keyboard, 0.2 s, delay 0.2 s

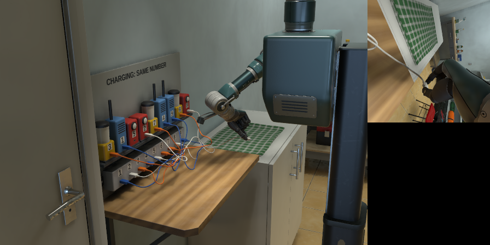R 234 536 1531, 56 82 -13, 23 -1 97, 2, tips 15 35 124, 16 59 125, 7 45 63, -10 43 56, -22 42 51. Base. Camera 625, -1 29 96, 100 3 0

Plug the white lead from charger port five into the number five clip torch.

> a12 r15 s13 i2 e12 j3 x2 thumb 0 1 -1 index 0 -1 -1
